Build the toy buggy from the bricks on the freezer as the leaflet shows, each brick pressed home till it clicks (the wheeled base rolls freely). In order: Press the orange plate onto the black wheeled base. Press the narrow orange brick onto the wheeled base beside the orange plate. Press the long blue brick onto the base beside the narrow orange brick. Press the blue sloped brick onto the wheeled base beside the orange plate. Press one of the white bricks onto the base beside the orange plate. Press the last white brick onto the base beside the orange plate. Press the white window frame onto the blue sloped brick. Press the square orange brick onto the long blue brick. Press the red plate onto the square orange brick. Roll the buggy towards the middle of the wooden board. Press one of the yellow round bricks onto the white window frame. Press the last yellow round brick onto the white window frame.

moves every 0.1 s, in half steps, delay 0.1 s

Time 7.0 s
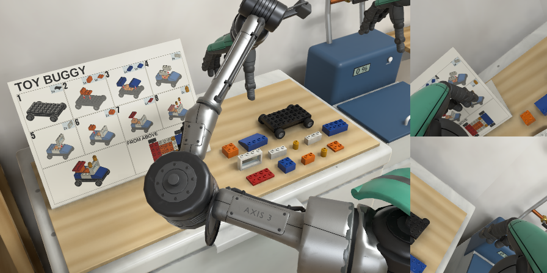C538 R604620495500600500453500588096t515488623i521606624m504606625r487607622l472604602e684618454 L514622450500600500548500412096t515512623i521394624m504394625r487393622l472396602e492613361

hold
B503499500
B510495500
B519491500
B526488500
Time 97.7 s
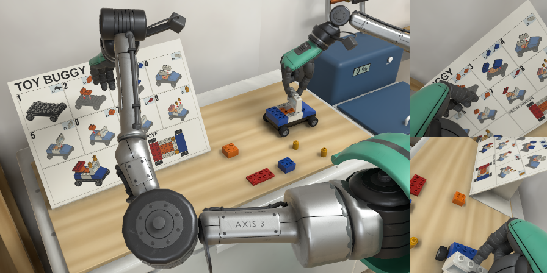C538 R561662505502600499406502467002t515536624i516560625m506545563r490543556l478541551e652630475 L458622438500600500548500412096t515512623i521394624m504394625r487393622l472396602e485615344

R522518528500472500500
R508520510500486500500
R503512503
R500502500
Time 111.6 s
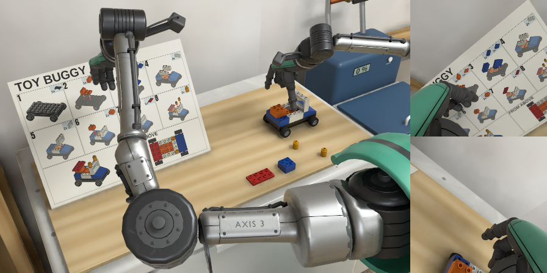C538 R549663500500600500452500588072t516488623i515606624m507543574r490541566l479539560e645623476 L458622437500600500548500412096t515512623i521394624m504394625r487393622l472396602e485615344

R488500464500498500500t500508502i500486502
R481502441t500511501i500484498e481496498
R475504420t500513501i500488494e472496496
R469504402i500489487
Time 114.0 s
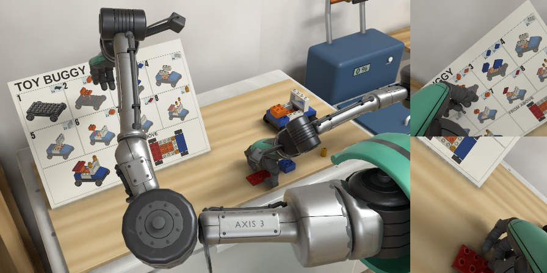C538 R532691450500600500450500587025t517519606i517575607m506544574r490540566l479539559e622636465 L458622438500600500548500412096t515512623i521394624m504394625r487393622l472396602e485615344

hold
Ri500500501
Rt500502500i500498501
Rt500504501i500496501
Rt500504500i500495500
Rt500503500
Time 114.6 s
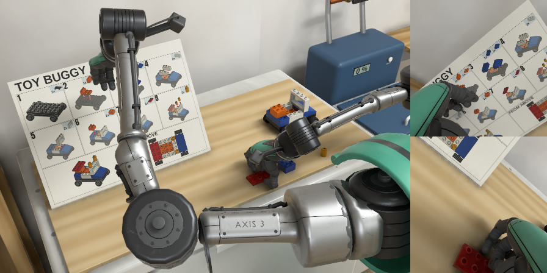C538 R532691450500600501450499587023t517521606i517574607m506544574r490540566l479539559e622636465 L458622437500600500548499412096t515512623i521394624m504394625r487393622l472396602e485615344

Ri501495500
Rt500503500i500495500
hold
Rt500499500i500500501
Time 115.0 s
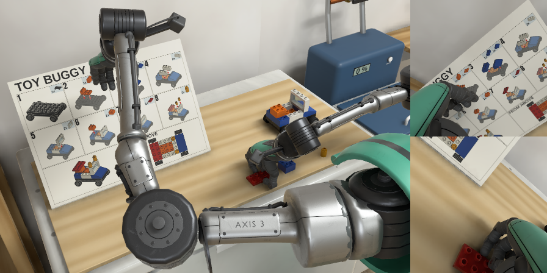C538 R532691450500600500450500587016t517524606i517568608m506544574r490540566l479539559e622636465 L458622437500600500548500412096t515512623i521394624m504394625r487393622l472396602e485615344

Rt500501499i500498499m500500499r500500499l500500499
Rt500502499i500497499m500500497r500500497l500500497
R500500498
R500494498t501503499i501496499m500500497r500500497
R500488500i501495499m500500497r500500497l501501497
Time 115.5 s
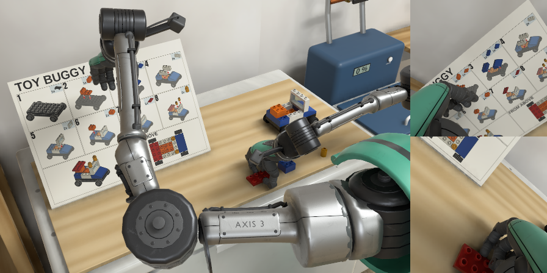C538 R532691450500600500450500587016t517525606i517568607m506544571r490540563l479539557e622636465 L458622437500600500548499412096t515512623i521394624m504394625r487393622l472396602e485615344

R500482500t500503499m500500497
R502478502m500500497r500500497
R504474507500494500500m500500497r500500497l500501498
R506470519500484498500
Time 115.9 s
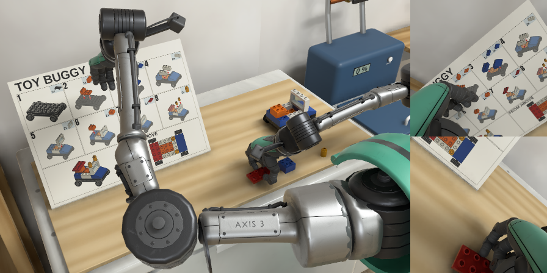C538 R532687451500600500449500586015t517525607i518567608m506544568r490540560l479540554e622634466 L458622437500600500548500412096t515512623i521394624m504394625r487393622l472396602e485615344

R513466540500464498500m500500497r500501498
R521466561500444500500
R526466574500434500500e592468540
R527464580500430500500m500501499r499501499l500501499e586466531
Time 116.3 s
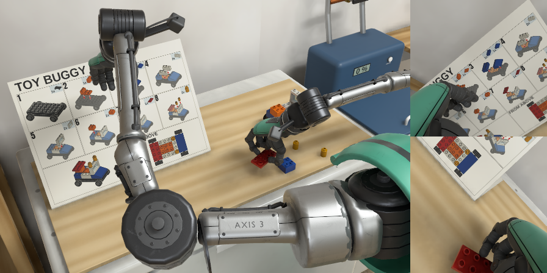C538 R536680462501600500422501563015t517525607i518567608m506544565r491541558l479541553e636629473 L458622437500600500548499412096t515512623i521394624m504394625r487393622l472396602e485615344

R527462580500426500500e576470521
R525462580500426500500
R526462582500428500500
R526464584500428500500
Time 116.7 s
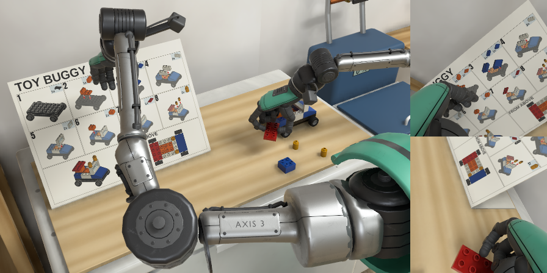C538 R542672479502600500401502514016t517525607i518567608m506545564r490541557l478542552e649624476 L458622437500600500548500412096t515512623i521394624m504394625r487393622l472396602e485615344

R526462584500428500500
R525466579500428500500
R520484567500436500500
R515506552500448500500
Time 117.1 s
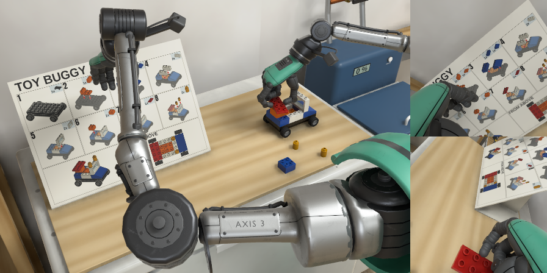C538 R547666495502600500406502465016t517525607i518567608m506545564r490541557l478542552e644624475 L458622438500600500548500412096t515512623i521394624m504394625r487393622l472396602e485615344

R511522530502468500500
R505526513502486500500
R503518503
hold
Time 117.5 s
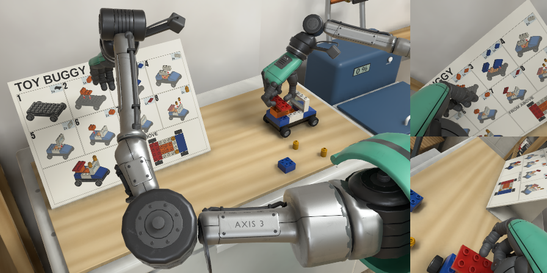C538 R548670499502600500413502451016t517525607i518567608m506545564r490541557l478542552e639626474 L458622438500600500548499412096t515512623i521394624m504394625r487393622l472396602e485615344

hold
hold
R498500500496500493500
R498502500493502487500
R496504501493502487500
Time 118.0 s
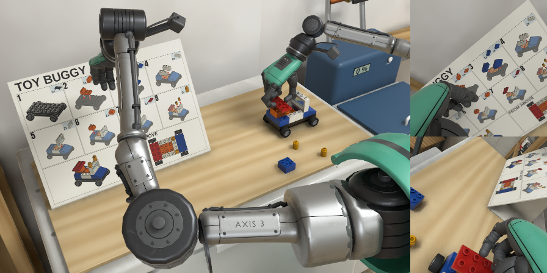C538 R548670499505600498413504451016t517525607i518567608m506545564r490541557l478542552e636625473 L458622438500600500548500412096t515512623i521394624m504394625r487393622l472396602e486615344

R498504500494502491500
R498502502
R500504502
R500506500
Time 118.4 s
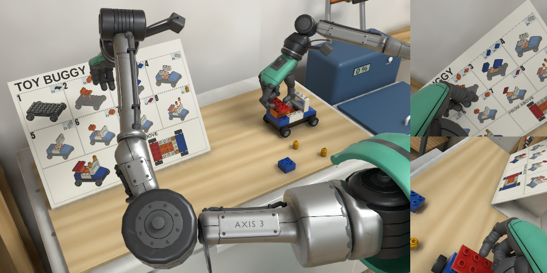C538 R548671500510599495412507452016t517525607i518567608m506545564r490541557l478542552e632624472 L458622437500600500548499412096t515512623i521394624m504394625r487393622l472396602e485615344

R498508500
R498506500
R500504500
hold
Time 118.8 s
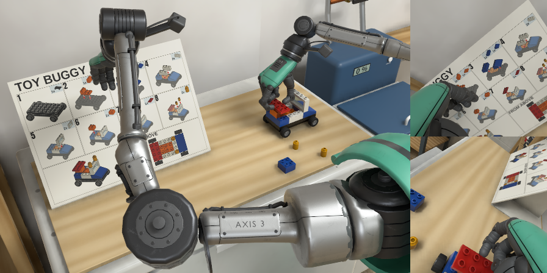C538 R548672500510599495412507452016t517525607i518567608m506545564r490541557l478542552e632625472 L458622437500600500548500412096t515512623i521394624m504394625r487393622l472396602e486615344

hold
R502502500t499501499i500497499
R502500500t500500501i500499500
R502498500t500499500i500501500
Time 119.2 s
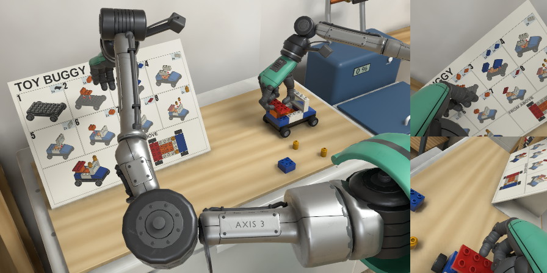C538 R548672500510599495412507452016t517525606i517568608m506545564r490541557l478542552e632625472 L458622437500600500548500412096t515512623i521394624m504394625r487393622l472396602e485615344

Rt500498500i500502500
Rt500497500i500503500
R500498500t500496500i500504500m500500501r500500501l500500501
R500488500t499496500i499506500m500499505r500500503l500500503
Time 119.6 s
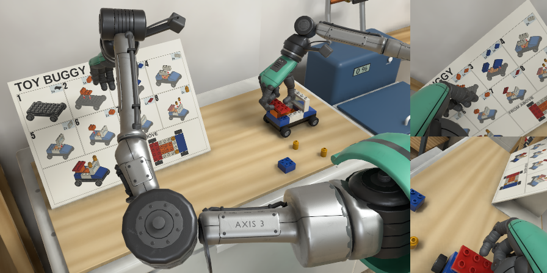C538 R548672500510599495412507452020t517523607i517570608m506545564r490541557l478542552e632625472 L458622437500600500548499412096t515512623i521394624m504394625r487393622l472396602e485615344

R495478497502498502500i499504500m500500506r500499504l501498505
R485480487506498507500m500500506l501498504
R473490479507498513500m500500505r500498504l500499502e513502503
R475502481507498513500m500499504l500500502e511504504
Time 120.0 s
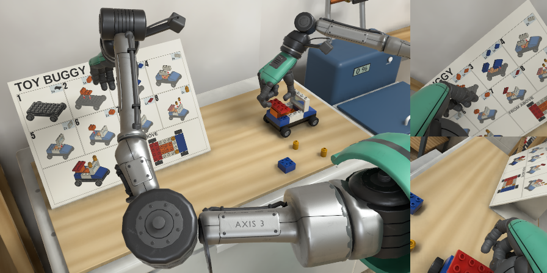C538 R545669498507600498413505451025t516519607i516574608m506544571r490540562l479540556e633624473 L458622437500600500548500412096t515512623i521394624m504394625r487393622l472396602e485615344

R483510487504498509500r500500502l500500502
R492512493r500500502
R498510498l500500501
R500512500r500500502
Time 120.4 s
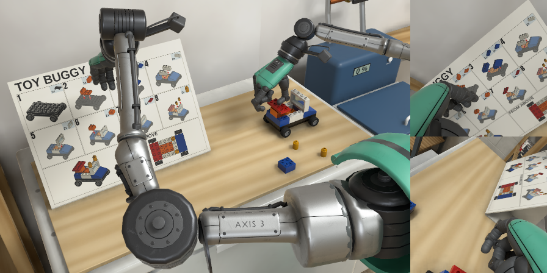C538 R542671496502600500413502451024t516520606i516574608m506543574r490540565l478540558e634625473 L458622437500600500548500412096t515512623i521394624m504394625r487393622l472396602e486615344

R500518500r500501501l501500501
R502522502t500499501
R502526502t500498501l501499501
R502532502t500497502
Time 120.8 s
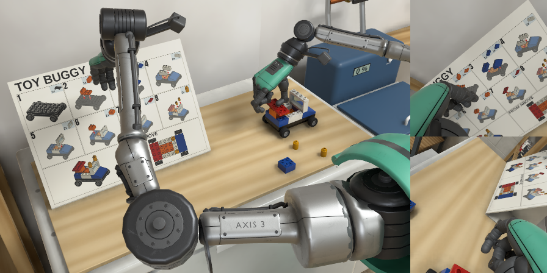C538 R542672496501600501413501451022t516522605i516574608m506543574r490540566l479540559e634626473 L459622437500600500548500412096t515512623i521394624m504394625r487393622l472396602e485615344

R500536502t501495502
R502536502
Rt501494503
R505524503t501494503
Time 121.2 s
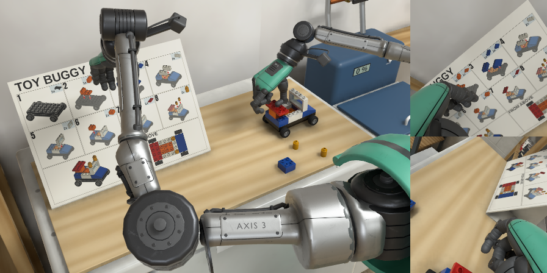C538 R542672496502600501413502451022t515521605i516574608m506543574r490540566l479539560e633626472 L459622437500600500548500412096t515512623i521394624m504394625r487393622l472396602e486615344

R505514503t502494503
R502506502
R500486500t501500501
R502472498t500502499
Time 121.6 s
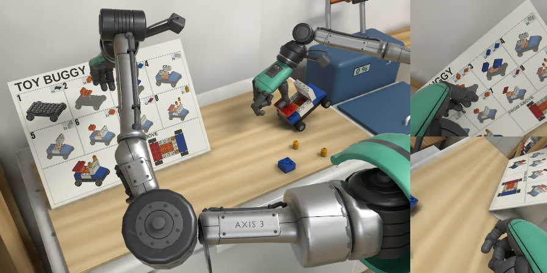C538 R542673496503600500413502451029t517515608i516574608m506543574r490540566l479539560e634626473 L458623438500600499548499412096t515512623i521394624m504394625r487393622l472396602e485615344

R502468498t499503499
R500462500
R500456500t499502499
R500460500
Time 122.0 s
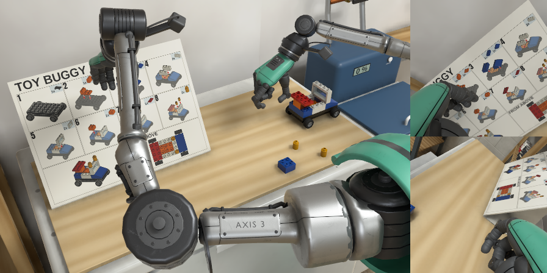C538 R542666496502600500413501451026t516518607i516574608m506543574r490540566l479539560e634623473 L458622437500600500548500412096t515512623i521394624m504394625r487393622l472396602e486615344

R502470500e500480502
R500484500
R500494500
hold
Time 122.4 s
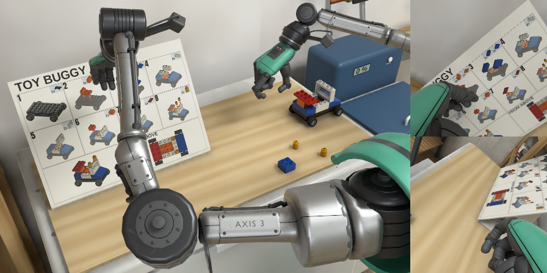C538 R542660496502600500413501451025t516519606i516574608m506543574r490540566l479539560e634621473 L458622437500600500548500412096t515512623i521394624m504394625r487393622l472396602e486615344

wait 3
Rt500499501i499501502
Rt501495509i498507510
Rt502486516i498519516
Rt499475515i500525513
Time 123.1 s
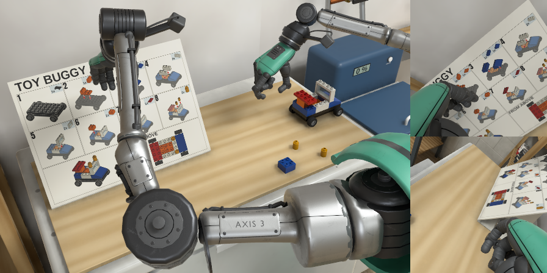C538 R542661496502600500413501451030t517516611i515579615m506543574r490540566l479539560e634621473 L458622437500600500548500412096t515512623i521394624m504394625r487393622l472396602e486615344

Rt499474508i501519506
Rt500482502
Rt499492499i500505499
hold
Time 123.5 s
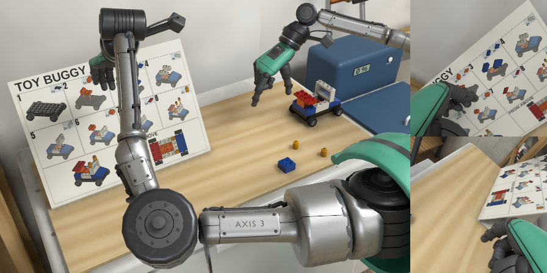C538 R542661496502600500413501451069t517489623i515602624m506543574r490540566l479539560e634621473 L458622437500600500548500412096t515512623i521394624m504394625r487393622l472396602e486615344

hold
hold
R509498504t500502501i500491502
R519498510t500508502i500485502
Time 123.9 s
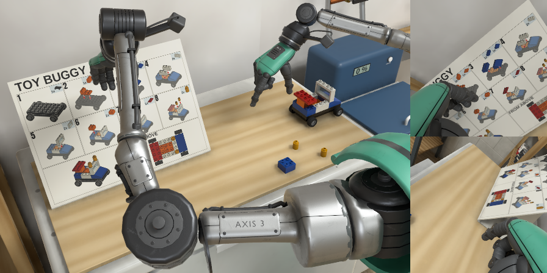C538 R542661496502600500413501451071t515488623i515605624m506543574r490540566l479539560e634621473 L458622437500600500548499412096t515512623i521394624m504394625r487393622l472396602e486615344

R530500518t500514501i500483501
R542500524t500514501i500488500
R554500532500498502500t500511500i500489500
R563500538t500510500i500493500
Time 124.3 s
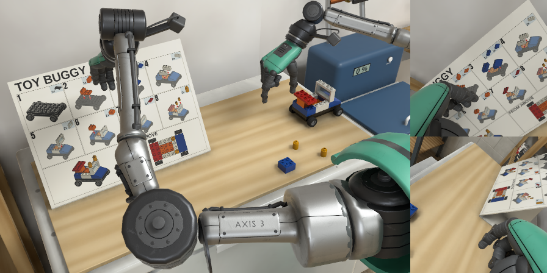C538 R549661500501600500413501451047t515502625i515586625m506543574r490540566l479539560e641622475 L458622437500600500548499412096t515512623i521394624m504394625r487393622l472396602e486615344

R566502541t500511500i500495500
R563502538t500510500i500495500e542498505
R554508532500498500500t500503500i501494500l500500499e534498505
R542512524t501515498i502479497m500500498r500500498l500500498
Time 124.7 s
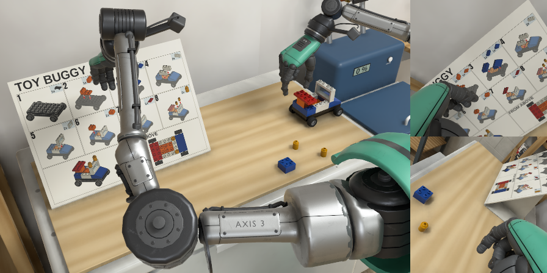C538 R563661508500600500413500450032t515514625i515579625m506543574r490540566l479539560e650622476 L458622438500600500548499412096t515512623i521394624m504394625r487393622l472396602e485615344

R526516517t500501500i500499500m500500501r500500501l500501500
R514514509500500500500t500508499i500495499m499500500r500500499
Rt499496500i499510501m500500501r500500501l500500501
hold
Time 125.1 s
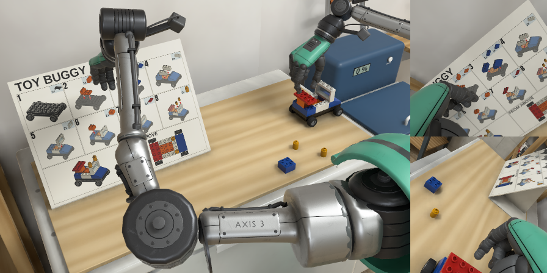C538 R568665511500600500414500449022t515520624i516571625m506543574r490540566l479540559e652624476 L458622438500600500548499412096t515512623i521394624m504394625r487393622l472396602e485615344

hold
R500500500
R500502500
R502512498500502498500
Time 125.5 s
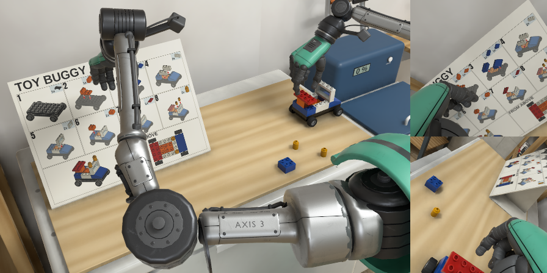C538 R568665511500600500414500449027t515517624i515576625m506543574r490540566l479539560e652624476 L458622437500600500548500412096t515512623i521394624m504394625r487393622l472396602e485615344

R503522493
R503528495
R502528500
R502518500
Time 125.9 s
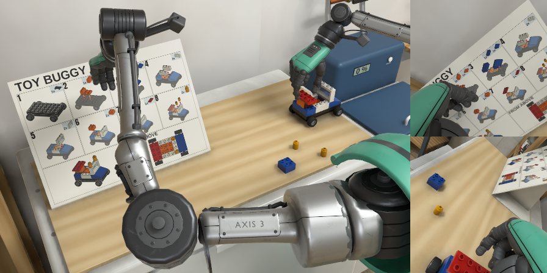C538 R568668510501600500413501450027t515517624i515576625m506543574r490540566l479539560e653625476 L458622437500600500548499412096t515512623i521394624m504394625r487393622l472396602e485615344

hold
hold
hold
Rt500505500i500496500
hold
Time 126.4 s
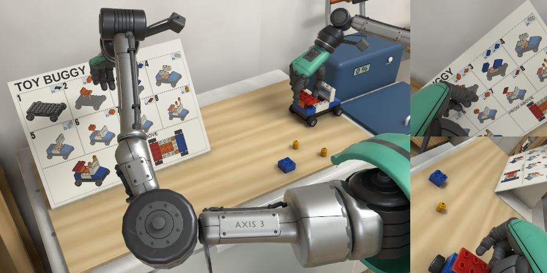C538 R568671510501600500413501450027t515518624i515576625m506543574r490540566l479539560e653626476 L458622437500600500548500412096t515512623i521394624m504394625r487393622l472396602e485615344

Ri500496500
Rt500504500i500496500
Ri500496500
Rt500503500i500496500
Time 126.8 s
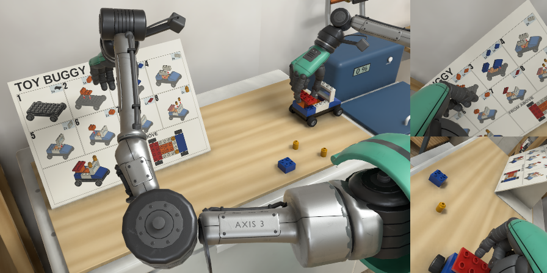C538 R568671510501600500413501450018t515523624i515570625m506543574r490540566l479539560e653626476 L458622437500600500548499412096t515512623i521394624m504394625r487393622l472396602e485615344

Rt500503500i500496500
Rt500503500i500496500
Rt500501500i500498500
Rt500505499i500495499m500500499r500500498l500500499
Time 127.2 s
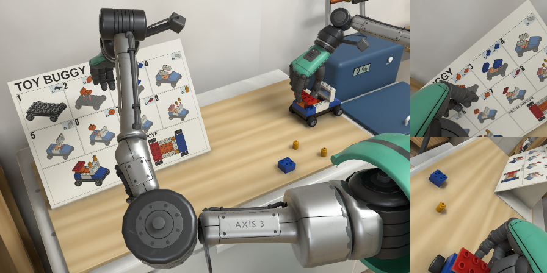C538 R568671510501600500413501450016t515524624i515568626m507543574r490540566l479539560e653626476 L458622437500600500548499412096t515512623i521394624m504394625r487393622l472396602e485615344

Rt501510498i501491498m500500497r500500497l501500497
Ri501490497
R498500498t501512497i502488497m500500497r500500497
R491500496m500500497r500500497l501500497
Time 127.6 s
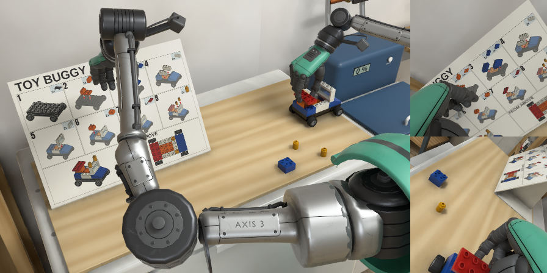C538 R568671510501600500413501450015t515525624i515567625m507543571r490540563l479539557e653626476 L458622438500600500548499412096t515512623i521394624m504394625r487393622l472396602e485615344

R481498490m500500497
R470498482m500500497r500500497
R460500476m500500497r500500497l500500498
R455500473
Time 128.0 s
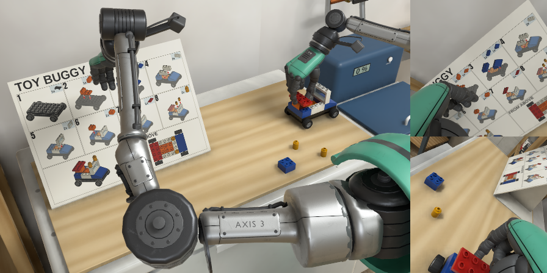C538 R562671507501600500413501450015t515526624i516567625m507543567r490540560l479539554e649627476 L458622438500600500548499412096t515512623i521394624m504394625r487393622l472396602e485615344

R453498471m500500497r500501498l500501498
R453498471e469492496
R455498473
R460498476500500500500m500501498r499501499l500501499
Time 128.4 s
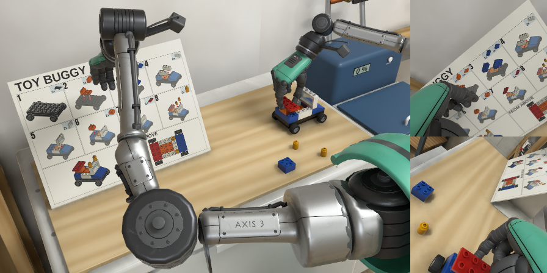C538 R552671501501600500413501450015t515526624i516567625m507543564r491540558l479540552e642626475 L458622438500600500548500412096t515512623i521394624m504394625r487393622l472396602e485615344

R467500480
R477498487
R486498493m500501499r500501499l500501499
R495500497
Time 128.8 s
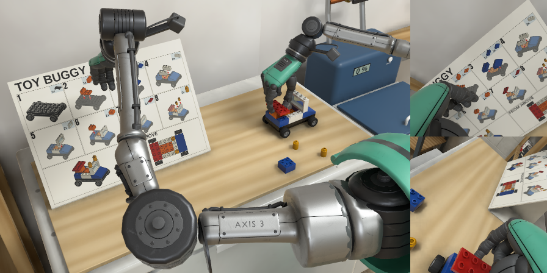C538 R547671498502600500413501450015t515526624i516567625m507545563r490541557l478541551e638626474 L458622437500600500548499412096t515512623i521394624m504394625r487393622l472396602e486615344

hold
Rr500502499
hold
hold
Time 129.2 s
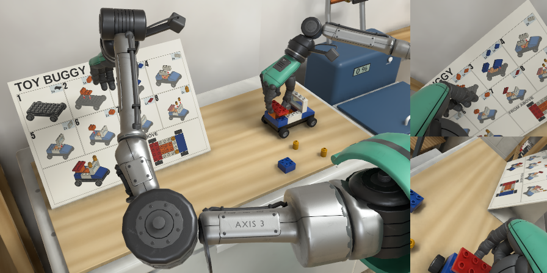C538 R547671498501600500413501450015t515526624i516567625m507545562r490543556l478542551e638626474 L458622438500600500548499412096t515512623i521394624m504394625r487393622l472396602e486615344

Rt500506499i500494499r500499500
Rt501500500i500499500
Rt500499500i500501500
R500498500t500498500i500502500
Rt500498500i500502500
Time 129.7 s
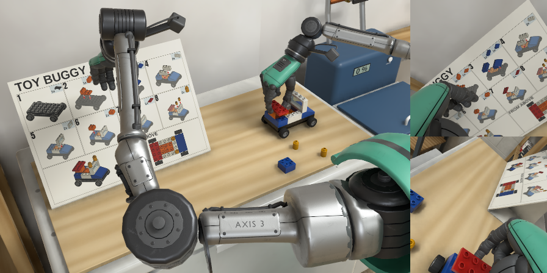C538 R547671498501600500413501450018t515524624i516569625m507545562r490542556l478542551e638626474 L458622437500600500548499412096t515512623i521394624m504394625r487393622l472396602e485615344

Rt500497500i500503500
Rt500495500i500505500m500499504r500499502l500499503
Rm500498507r500498506
Rm500499508l501498506
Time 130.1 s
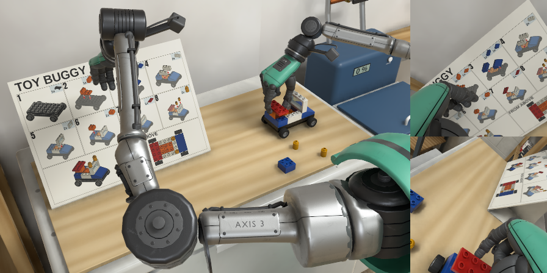C538 R547671498501600500413501450023t515520624i515573625m507544564r490541557l478541552e638626474 L458622437500600500548499412096t515512623i521394624m504394625r487393622l472396602e485615344

Rm500499507l500499504
Rm500500505r500500502l500500503
Rr500500502l500500502
Rm500500502r500500502
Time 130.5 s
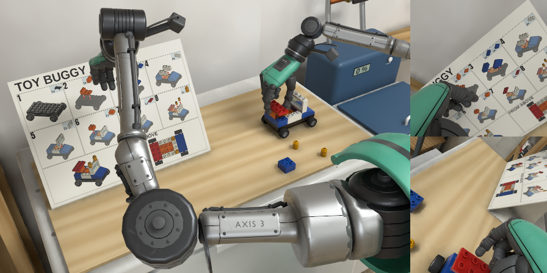C538 R547671498501600500413501450025t515519624i515575625m507543573r490540563l478540557e638626474 L458622437500600500548499412096t515512623i521394624m504394625r487393622l472396602e485615344

Rr500500502
R502490500r500500502l500500501
R502474500r500500502
R500460500500500502500
R500458500l501499501
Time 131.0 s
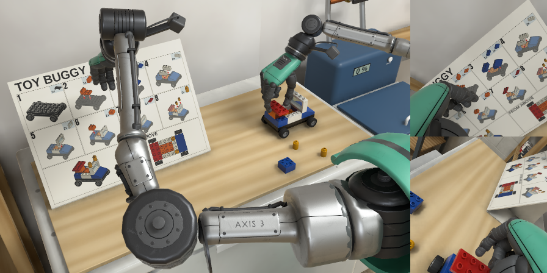C538 R547667498501600500413501450025t515519624i515575625m507543574r490540565l478540559e638624474 L458622438500600500548499412096t515512623i521394624m504394625r487393622l472396602e486615344

R502468500
R500484500
hold
R500500500
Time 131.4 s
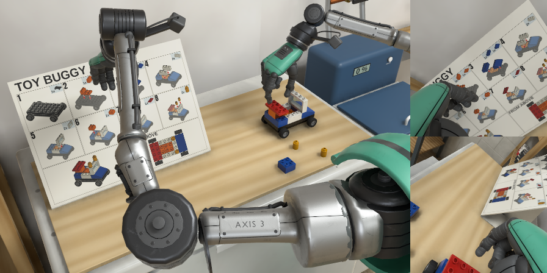C538 R547662498501600500413501450025t515519624i515575625m507543574r490540566l479539560e638623474 L458622437500600500548500412096t515512623i521394624m504394625r487393622l472396602e485615344

hold
R503494495500506502500t500505500i500495500
R506484491500518502500
R511484483500536500500i500495500e552490512
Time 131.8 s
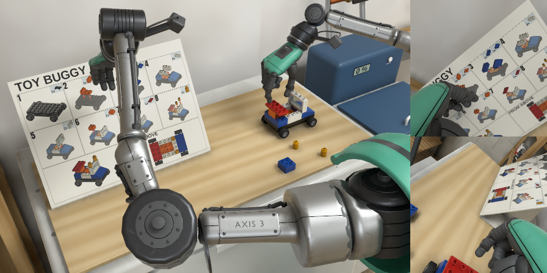C538 R547661497500600501411500455021t515522624i515571626m507543574r490540566l479539560e641623475 L458623438500600500548499412096t515512623i521394624m504394625r487393622l472396602e485615344

R515492474498556500500t500504500i500495500e570488512
R518500468498568500500t500503500
R517502466498572500500t500503500
R517504464498572500500t500506499i500492498m500500499
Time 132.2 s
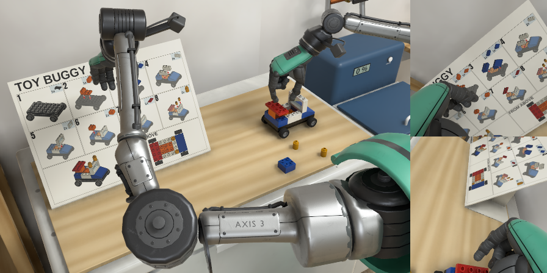C538 R551660492501600501400501499015t515525624i516567626m507543574r490540566l479539560e656620477 L458622438500600500548500412096t515512623i521394624m504394625r487393622l472396602e485615344

R517504464498572500500t500501500i499500500m499500500
R517506464498572500500t500504499i500496499
R517506466498574500500t500499501i500504501
R518512468498574500500e488490501
